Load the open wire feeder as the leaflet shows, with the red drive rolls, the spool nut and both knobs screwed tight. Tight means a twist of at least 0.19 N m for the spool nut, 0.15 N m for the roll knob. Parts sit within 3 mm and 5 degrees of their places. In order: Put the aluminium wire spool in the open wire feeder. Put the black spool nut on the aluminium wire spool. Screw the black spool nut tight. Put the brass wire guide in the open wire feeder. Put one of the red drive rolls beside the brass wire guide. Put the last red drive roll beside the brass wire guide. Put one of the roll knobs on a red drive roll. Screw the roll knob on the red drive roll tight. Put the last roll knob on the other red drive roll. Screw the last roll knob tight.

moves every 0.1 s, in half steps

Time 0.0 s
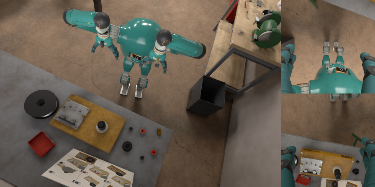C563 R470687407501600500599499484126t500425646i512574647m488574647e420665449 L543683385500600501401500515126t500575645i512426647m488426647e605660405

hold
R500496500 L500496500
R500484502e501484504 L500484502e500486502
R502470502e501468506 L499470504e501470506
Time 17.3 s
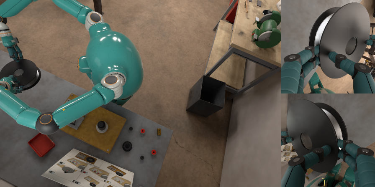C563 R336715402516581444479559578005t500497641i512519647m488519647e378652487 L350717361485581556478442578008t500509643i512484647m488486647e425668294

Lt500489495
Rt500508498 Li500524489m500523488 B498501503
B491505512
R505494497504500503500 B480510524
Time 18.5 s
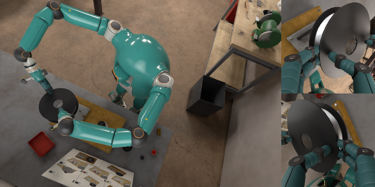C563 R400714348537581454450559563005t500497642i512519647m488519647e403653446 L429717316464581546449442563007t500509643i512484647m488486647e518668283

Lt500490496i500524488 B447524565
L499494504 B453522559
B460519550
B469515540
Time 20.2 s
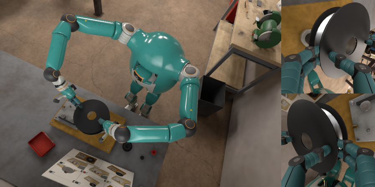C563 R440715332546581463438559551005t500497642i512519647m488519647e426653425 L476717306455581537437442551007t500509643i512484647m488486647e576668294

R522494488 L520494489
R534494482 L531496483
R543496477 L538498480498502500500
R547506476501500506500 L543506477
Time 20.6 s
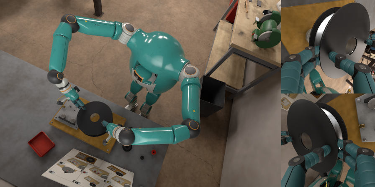C563 R446715328546581463438559552005t500497642i512519647m488519647e427652422 L482718303455581537438441552007t500509643i512484647m488486647e582669293

R545518475 L543518477496500499500i500525487m500525486
R531528483 L529528487
R517530493 L513530494
R509524497 L504524499
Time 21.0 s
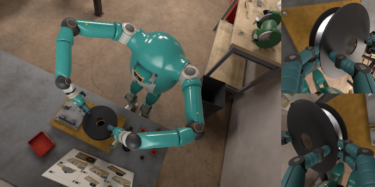C563 R453722325545581462437559551005t500497642i512519647m488519647e427655419 L488724299454581537438441552007t500509643i512484647m488486647e588672292

R506516499e506494487 L502516500
R504508499 L502510502
R504504499 L502506502
R504502499 L500504500
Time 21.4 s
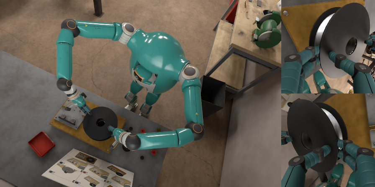C563 R453725325545581462437559551005t500497642i512519647m488519647e427656418 L488728299454581537438441552007t500509643i512485647m488486647e588674292

R504502499 L500504500
R504504499 L500504502
R504506501 L500506502
R504508501 L500508502
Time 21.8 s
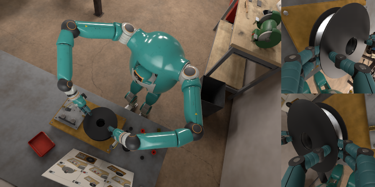C563 R453728325545581462437559551005t500497642i512519647m488519647e427657417 L488730299454581537438441552007t500509643i512485647m488486647e588675292

R504512499 L500512500
R505516497 L500516500
R504520499 L500522500
R506526499 L500526500
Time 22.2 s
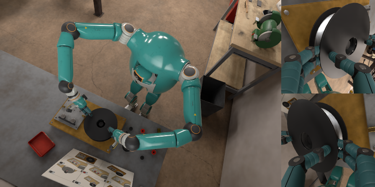C563 R452732325545581462437559551005t500497642i512519647m488519647e426659417 L488735299454581537438441552007t500509643i512485647m488486647e587678292

R506526499 L502528500
R504522499 L502524502m500525485
R504518499 L500518502496500499500
R504512499 L500512500
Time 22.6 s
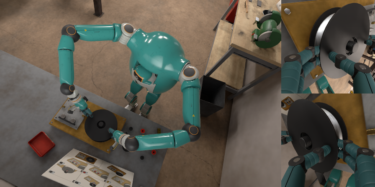C563 R452739325545581462437559551005t500497642i512519647m488519647e426663416 L488741299454581536438441552007t500509643i512485647m488487647e587681292

R506508499 L502508500
L500502500e490494500
Le490492500
hold
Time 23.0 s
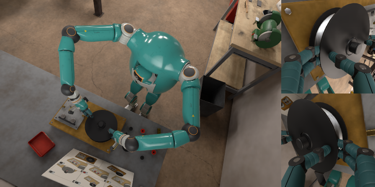C563 R453740325545581462437559551005t500497642i512519647m488519647e426664415 L488743299454581537438441552007t500509643i512485647m488487647e587682292

hold
R504500499t500503499i500486494m500487494 L500502502t500496499i500513495m500514494
Rt500501500i500499500m500499500 Lt500499500i500501500m500501500
R502500500t500498500i500501500m500501500 L502502500t500502500i500498500m500499500
R500500502503500505500t500496501i500502500m500502500 L505504497t500504500i500498499m500498499
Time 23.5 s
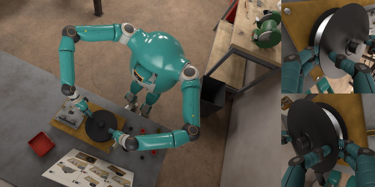C563 R453740325544581462437558551008t500496641i512521648m488522648e426664415 L488743299453581536439441552010t500510643i512482647m488484648e587682292

R495500505t500495500i500503499m500503499 L509504494t500505500i500497499m500498499
R492498509t500486502i500507499m500507499 L512500492t500510501i500493499m500492499
R488496512t500477503i500515499m500515499 L514498488t500519502i500485500m500483499
R483494513t500471503i500519499m500519499 L517496485t500524502i500481500m500479500
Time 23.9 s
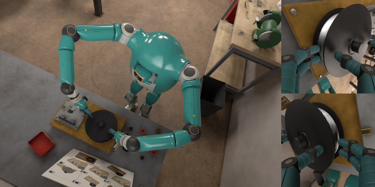C563 R451740327543582463436557552037t500478644i512531647m488532647e426663416 L490743297454581536438442553035t500525644i512472647m488473646e588681292

R483488513i500512500m500512500 L519490485
R486482512t500488501i500505500m500504500e498486514 L517482487t500511501
R488476508t500495500e500482512 L512476490m500497500
R493474507i500499500e500486510 L507474495
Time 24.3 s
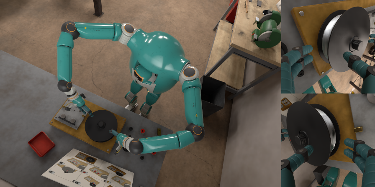C563 R448736329543582463436557552061t500461645i512540647m488540647e425661419 L493739295454581536438442553061t500540646i512461646m488461647e591680291

R495482503e501490508 L502480498
R498494502t500499500
hold
hold
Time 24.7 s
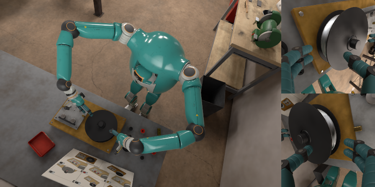C563 R447735329543582463436557552062t500460645i512539647m488540647e425660420 L494738295454582536438442553062t500540646i512461646m488461647e592679291

hold
hold
hold
R500496500 L500498500
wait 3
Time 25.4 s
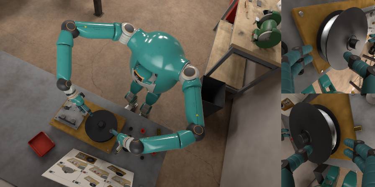C563 R447735329543582463436557552062t500460645i512539647m488540647e425660420 L494738295454582536438442553062t500540646i512461646m488461647e592679291

R498478500 L500480500
R494460501500496502500 L504462501
R478454510503482507500 L524452502495500493500
R460464519508466512500 L548454502490500486500
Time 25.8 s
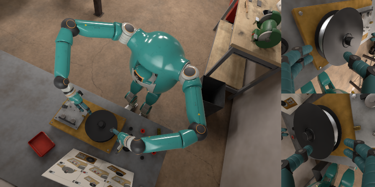C563 R445728331543584466432555549062t500460645i512539647m488539647e426657421 L496731295456583534437444553062t500540646i512461646m488461647e593674291

R445476525509452516500 L571462502487500483500
R436486529509444520500e513500464 L586474505485500479500e557448510
R436492531508442522500e514498464 L592482506484498477500
R433494533506442523500e511500470 L595484505482498476500
